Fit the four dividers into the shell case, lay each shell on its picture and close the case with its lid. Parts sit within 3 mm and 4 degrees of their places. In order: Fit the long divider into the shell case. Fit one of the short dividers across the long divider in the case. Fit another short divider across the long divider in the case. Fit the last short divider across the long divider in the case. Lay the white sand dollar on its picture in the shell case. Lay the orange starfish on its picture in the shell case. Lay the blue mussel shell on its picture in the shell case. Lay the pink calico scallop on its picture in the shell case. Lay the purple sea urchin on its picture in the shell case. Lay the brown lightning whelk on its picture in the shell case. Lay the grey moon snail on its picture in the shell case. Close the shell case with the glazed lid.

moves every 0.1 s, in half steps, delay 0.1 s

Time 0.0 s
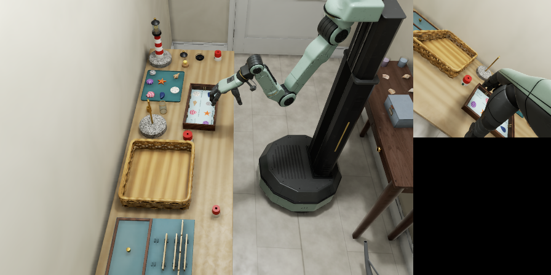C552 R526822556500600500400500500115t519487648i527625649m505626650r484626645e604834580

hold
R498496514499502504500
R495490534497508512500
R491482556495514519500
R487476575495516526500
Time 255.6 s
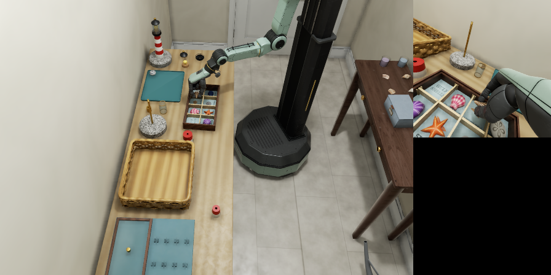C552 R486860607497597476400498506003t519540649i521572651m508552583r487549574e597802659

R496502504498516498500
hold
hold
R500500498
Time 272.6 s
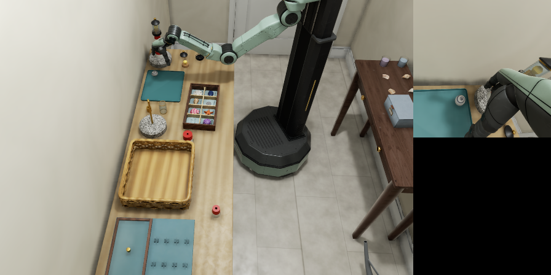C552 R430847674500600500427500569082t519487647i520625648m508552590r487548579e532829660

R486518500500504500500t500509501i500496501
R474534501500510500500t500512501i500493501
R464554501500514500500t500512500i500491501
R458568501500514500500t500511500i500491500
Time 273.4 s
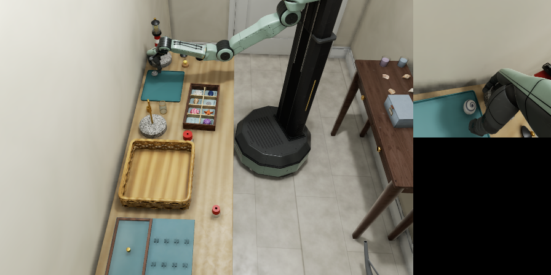C552 R419865674501600500437500577046t520513649i520604650m508552590r487548579e526822659

Rt500510500i500489500
Rt500508500i500489500
Rt500502500i500495500
Rt500502500i500495500
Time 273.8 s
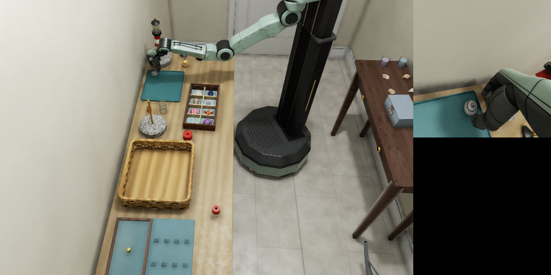C552 R419865674500600500437500578030t519522649i520591650m508552590r487548579e526822659

Ri500497500
Rt501510498i501488498m500500497r500500498
Rt500501500i500499500m500501500r500500501
Rt500505500i500495500m500501500r499500500
Rt499496501i499504501m500500502r500500501
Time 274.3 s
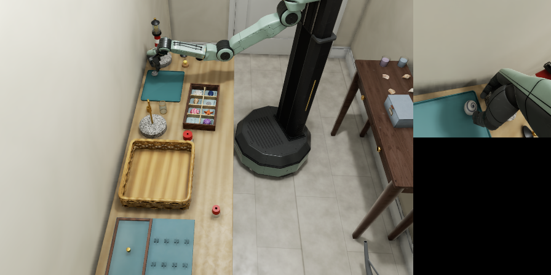C552 R419865674500600500437500578023t520527648i520586649m508552588r487548579e526822659

hold
hold
R498506498500504500500
R496510496500510500500
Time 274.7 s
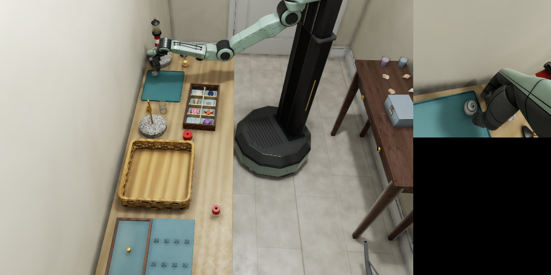C552 R419865674500600500438500579026t519524649i520588650m508552590r487548579e526821659

R494514494500516500500
R494518492500516500500
R494526494500512500500
R498534496500506500500
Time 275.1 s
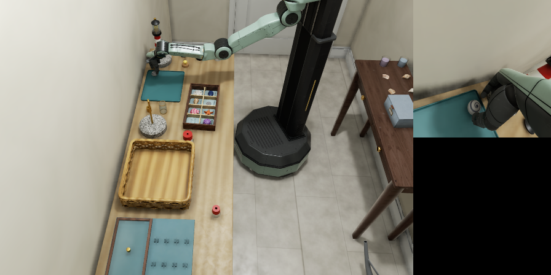C552 R418870673500600500447500585026t519524649i520588650m508552590r487548579e523816657

R500530498
R500522500
R500510500500502502500
hold
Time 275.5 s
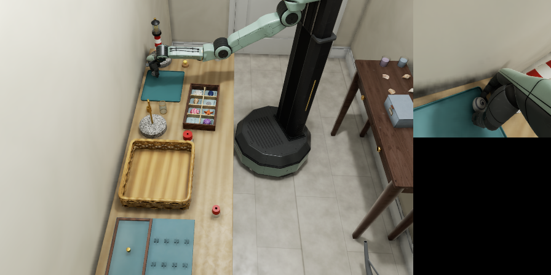C552 R418874672500600500448500586027t519524649i520588650m508552590r487548579e523816657

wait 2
Rt500505500i500497500
Rt500506500i500495500
Rt500506500i500495500
Rt500505500i500495500
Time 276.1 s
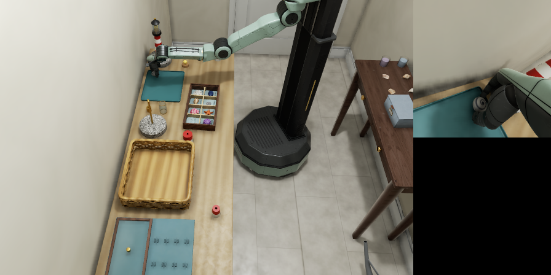C552 R418874672500600500449500586019t519530649i520584650m508552590r487548579e523816656

Rt500501500i500498500
Rt500503499i500496499m500500497r500500498
R500498500m500500496r500500497
R500490500t501505499i501495499m500500496r500500496
R500476500m500500496r500500497
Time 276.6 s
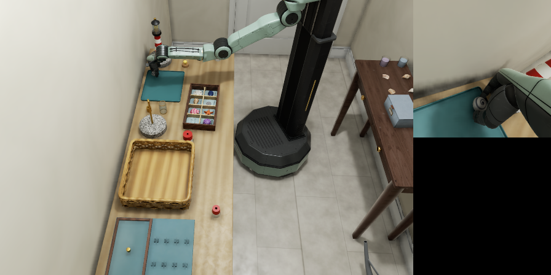C552 R418873672500600500449500586019t519530649i520583650m508552586r487549576e523816656

R500464500r500501497
R500458500m500500498
R500460500
R500472500
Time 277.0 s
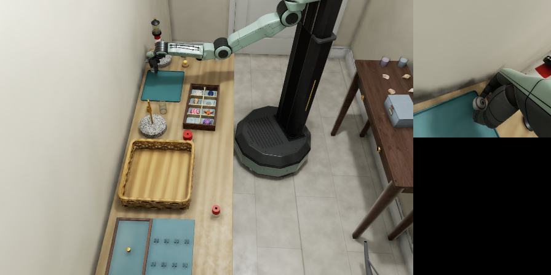C552 R418865672499600500448500586019t519530649i520583650m508552583r487549573e523816656

R500488500
hold
hold
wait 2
R502476500500498500500
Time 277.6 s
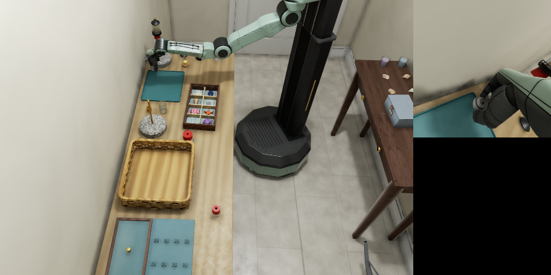C552 R418863672500600500449500586019t519530649i520583650m508552583r487549573e523815656

R504452498500496502500
R510434494502492506500
R516426488502488508500
R518414484502484510500
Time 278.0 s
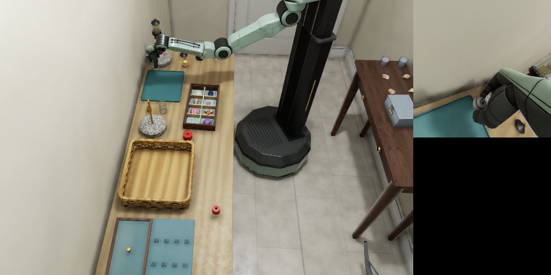C552 R419849671495600501444497582019t519530649i520583650m508552583r487549573e525819656

R520406484502482512500
R522400484502482514500
R524400484502482514500
R524400482502480514500
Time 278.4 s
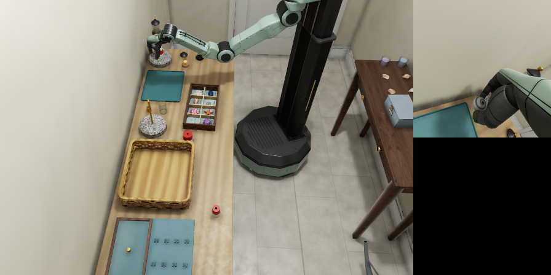C552 R423831668486599501435490575019t519530649i520583650m508552583r487549573e527823655

R522400482502480514500
R524400480504478516500
R528402477506476518500
R532412475506474520500
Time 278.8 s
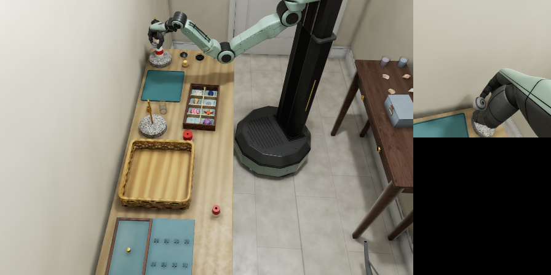C552 R429805663472596501424477561019t519530649i520583650m508552583r487549573e527823654

R534422475506472520500
R534436475508472522500
R534452475508472522500
R533468473508474522500
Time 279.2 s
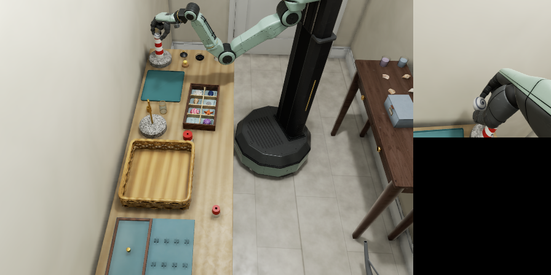C552 R436790657456590499418460542019t519530649i520583650m508552583r487549573e530826654

R534482475510474522500
R532498475510474522500
R532512475510474522500
R532528475512474524500
